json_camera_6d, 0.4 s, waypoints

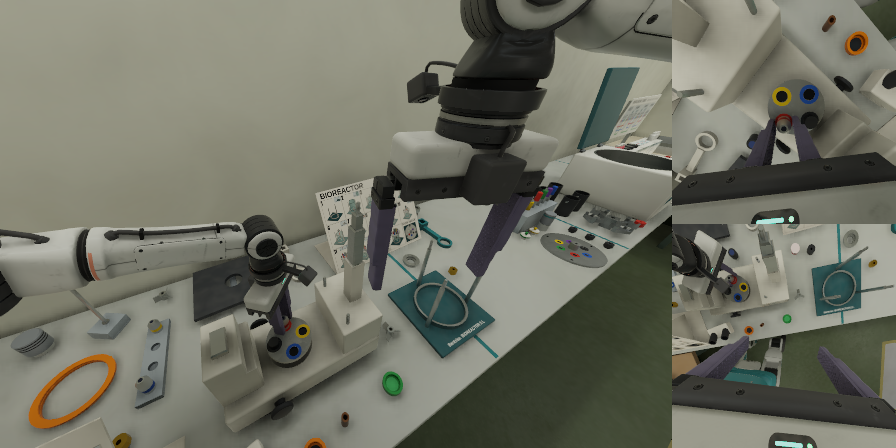R 118 59 287, 0 82 58, 99 -9 13, 128. L -126 232 534, 1 81 58, -22 57 -79, 31. Base. Head -9 35. Camera 1374, 0 -82 -58
{"right": {"position": [0.118, 0.059, 0.287], "rotation": [-0.159, -0.570, 0.806, 0.987, -0.091, 0.130], "gripper": 0.128}, "left": {"position": [-0.126, 0.232, 0.534], "rotation": [0.975, 0.124, -0.186, -0.224, 0.568, -0.792], "gripper": 0.031}, "base": [0.000, 0.000, 0.000], "head": [-0.160, 0.616]}

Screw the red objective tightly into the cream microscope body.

{"right": {"position": [0.118, 0.059, 0.287], "rotation": [-0.159, -0.570, 0.806, 0.987, -0.091, 0.130], "gripper": 0.128}, "left": {"position": [-0.125, 0.232, 0.534], "rotation": [0.806, -0.346, 0.481, 0.592, 0.471, -0.654], "gripper": 0.031}, "base": [0.000, 0.000, 0.000], "head": [-0.160, 0.616]}
